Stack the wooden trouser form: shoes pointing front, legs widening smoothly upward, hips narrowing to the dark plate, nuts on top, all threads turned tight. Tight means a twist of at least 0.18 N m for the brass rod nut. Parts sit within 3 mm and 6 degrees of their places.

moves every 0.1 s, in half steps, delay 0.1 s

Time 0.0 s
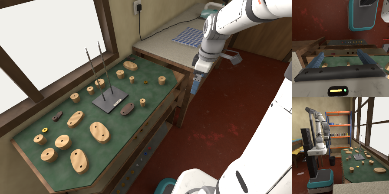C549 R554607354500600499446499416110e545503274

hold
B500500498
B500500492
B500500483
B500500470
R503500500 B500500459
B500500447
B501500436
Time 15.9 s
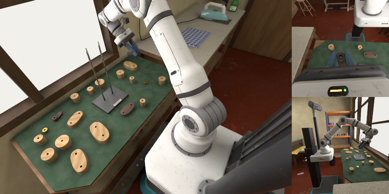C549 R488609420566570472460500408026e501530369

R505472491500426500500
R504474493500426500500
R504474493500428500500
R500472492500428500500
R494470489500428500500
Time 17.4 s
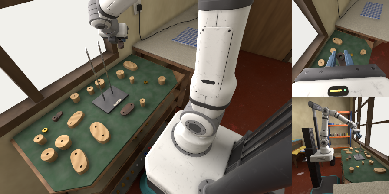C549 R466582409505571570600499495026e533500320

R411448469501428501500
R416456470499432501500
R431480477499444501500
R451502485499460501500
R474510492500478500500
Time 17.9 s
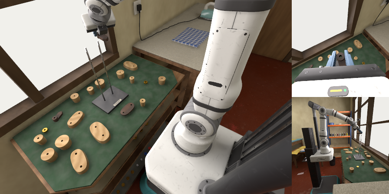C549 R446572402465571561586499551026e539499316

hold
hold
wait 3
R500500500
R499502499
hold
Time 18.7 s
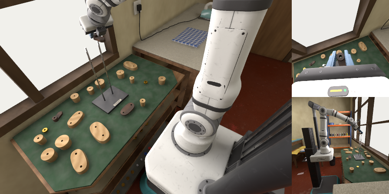C549 R442573401459571557581499559026e538499316

hold
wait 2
R500504500500498500500
R499508501
R499510501500496500500
R499510501500496500500
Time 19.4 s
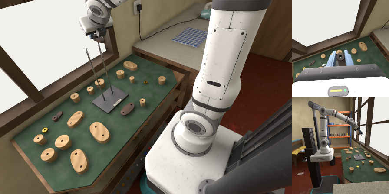C549 R442574401458571557580499560026e538499317

R500510500
R500510500499498501500
R500510500
R501510499
R500510500
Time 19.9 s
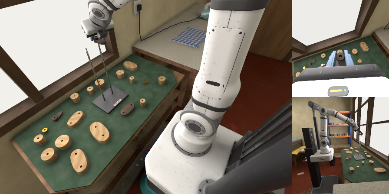C549 R442576401456571555579500562026e537499317

hold
hold
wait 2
R500520500
R500542500
R500558500
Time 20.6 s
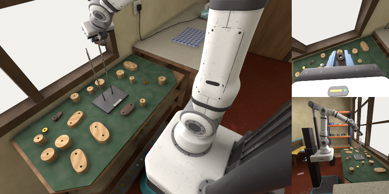C549 R442578401457571555579500562026e536499318

R500562500
R500562500
R500566500
R501570501
R500576500
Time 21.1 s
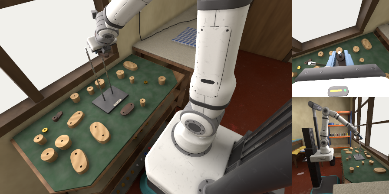C549 R442594401457571555579500562026e530501322

R501578499
R501576499
R500578500501500499500
R500586500
R500596500500500500500
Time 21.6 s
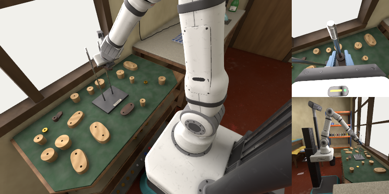C549 R442613401457571556579499562026e520504330

R500606500
R500612500
R500616500
R500614500
R500612500
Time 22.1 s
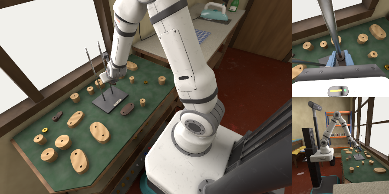C549 R442639401457571555578499562026e502514343

R500600500
R501582499
R501554499
R501528499
R500510500500500500516
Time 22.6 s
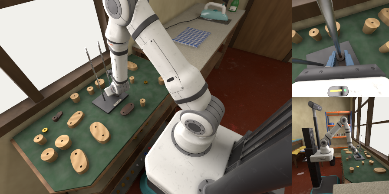C549 R442662401457571555578500562026e486530354

R500502500
hold
hold
hold
hold
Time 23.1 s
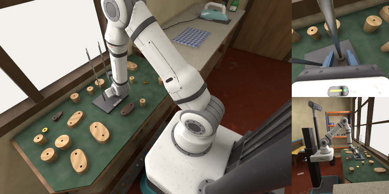C549 R442664400457571555578500562042e485531355

hold
hold
R516474480
R528450455
R522438430
R500450415500498500500
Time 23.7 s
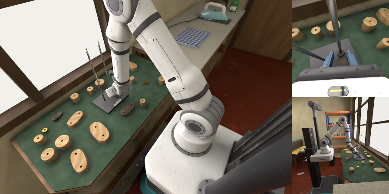C549 R446657395456571555578500562042e488526351

R466472408500496500500
R442490407501494501500
R421500412501492501500
R411500419500488500500
R403498428500486500500
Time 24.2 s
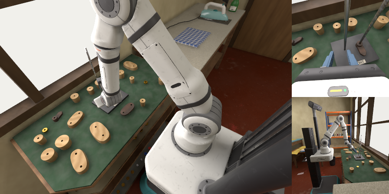C549 R434652373454570554576499566042e486521334

R396500438500484500500
R389500448499482501500
R388500456497480500500
R387498460499478499500
R386498464499478499500
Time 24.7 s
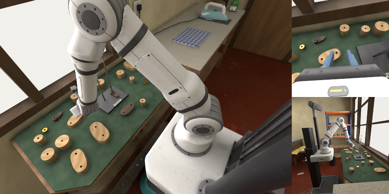C549 R407652359447571546565499576042e478526325

R383498464500478500500
R386498467499478501500
R400498469500480500500
R420498477500484500500
R454498487
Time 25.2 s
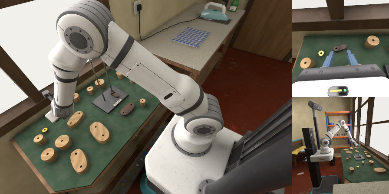C549 R380652351440571536551499586042e469534322

R483498495499496501500
hold
R501498501
hold
R493514504
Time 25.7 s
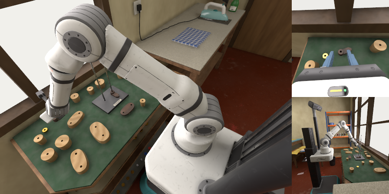C549 R376652350439571534548500588042e468536322

R482538510
R472558515500498500500
R471558517
R478542512500500500477
R489522506
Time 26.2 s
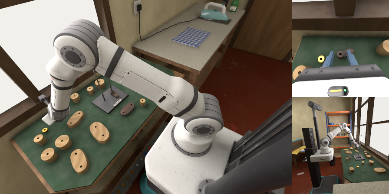C549 R371663353438571534548500588042e462544324

R496508502
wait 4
R500500500500500500493
hold
hold
R503466500500502500500
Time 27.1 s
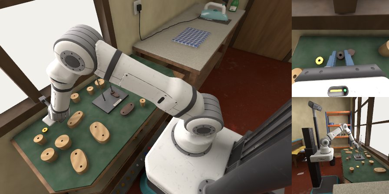C549 R370665353438571534548500588025e460547325

R507430504500506500500
R520402511501520501500
R536400517501536501500
R550400522500552500500
R560396526500562500500
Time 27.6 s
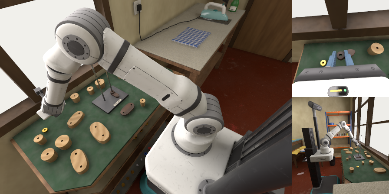C549 R373649355443570542559500581025e467536322

R566396529500566497500
R566396529500568497500
R568398530499568499500
R567396527500568500500
R567396527501566499500
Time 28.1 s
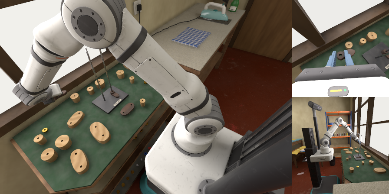C549 R389623362473571565592500539025e478524317

R567396527501566499500
R569396532501566499500
R570398533501566499500
R572402534501564499500
R575404537501564499500
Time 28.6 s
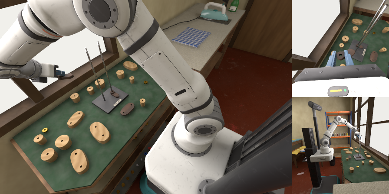C549 R405597369511571570599499484025e484519318

R578408543501560499500
R579412547503558500500
R582420550503554500500
R581430548500552500500
R568458542500542500500
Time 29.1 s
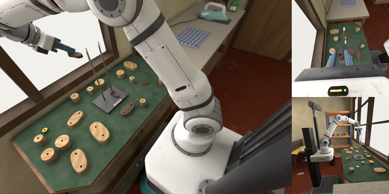C549 R424575379543571556579500439025e488517325

R552486532501530499500
R529502516501518499500
R511502505
hold
hold
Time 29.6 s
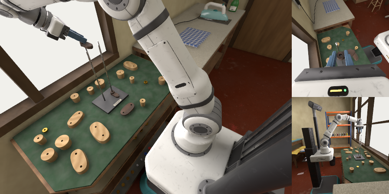C549 R436570386556571544562500422025e491517330

R500510500
R501520499
R501532499
R500538500
R500558500
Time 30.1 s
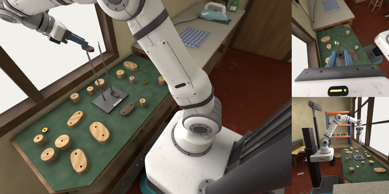C549 R436575385556570544563500422025e490517330

R500582500
R500600500
R500608500
R500612500
R500612500
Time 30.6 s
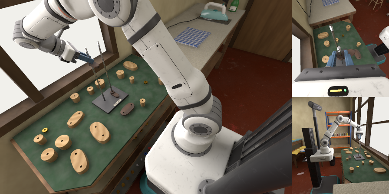C549 R436597385556570544563500422025e486520331

R500612500
R500612500
R500612500
R500612500
R500612500
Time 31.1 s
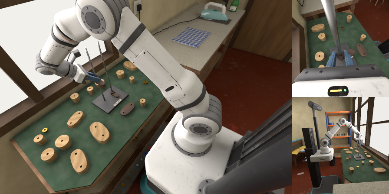C549 R436625386556570544563500422025e476529335

R500612500500500500500
R500610500
R500606500
R500588500
R500566500
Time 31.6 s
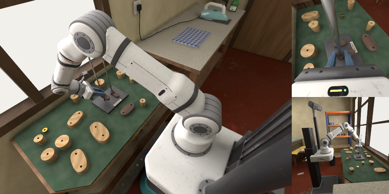C549 R436653386556570544562499422025e466543338

R500536500
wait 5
R500498500
hold
R500498500
hold
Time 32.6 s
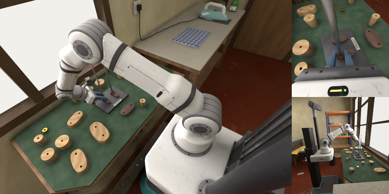C549 R436659386556570544563500422025e462549339

hold
R500500500
R500504500
R500508500
R499510501
R499508501
R500500500
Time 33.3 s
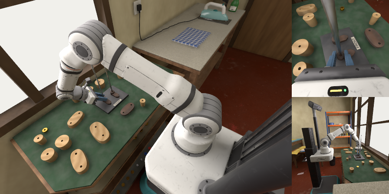C549 R436661386556570544562499422025e462550339

hold
hold
hold
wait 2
R500498500500500500516
hold
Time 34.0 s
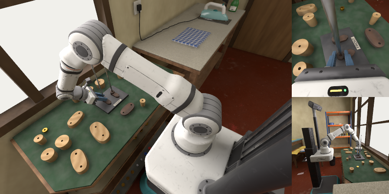C549 R436661386556570544563500422025e462550339

hold
R500500500
hold
hold
R480474484
R468450464
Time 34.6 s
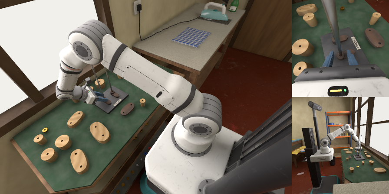C549 R436660386556570544563499422041e462550339

R483440443500502500500
R520452431500508500506
R566472441500512500500
R596488459500516500500
R615500482500518500500
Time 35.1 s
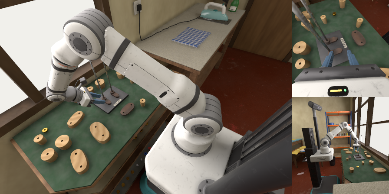C549 R440650372558570542558500419048e466541332

R619502496500520500500
R621502509500522500500
R619502516499522499500
R618502520497522500500
R614502522500522500500
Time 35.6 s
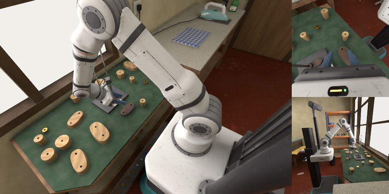C549 R470650372564570531543500410047e476530336

R600500519500520500500
R581500516500514500500
R547500508500508500500
hold
hold
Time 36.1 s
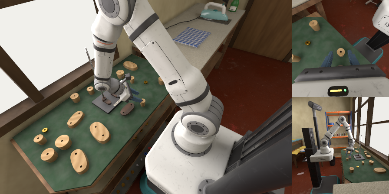C549 R489650376567571522531500405047e485525343

hold
hold
R513526504
R526552510
R533562512
